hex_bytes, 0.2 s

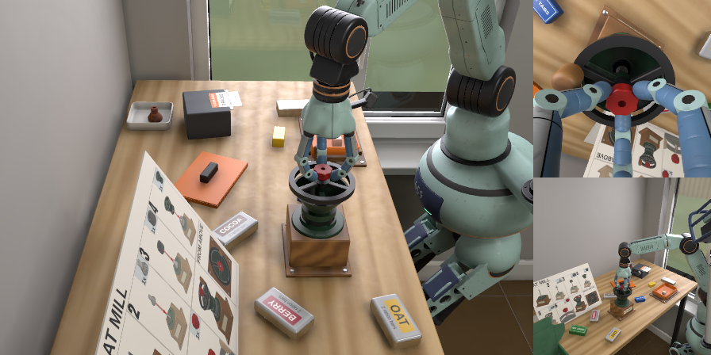R 116 596 837, 1 100 0, 4 0 -100, 26, tips 0 -21 146, 18 11 146, -19 12 146. Base. Camera 792, 2 59 81, 100 -3 0

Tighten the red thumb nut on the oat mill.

8058017F67FF7F9D55EAC800800800800800800800800800800800800
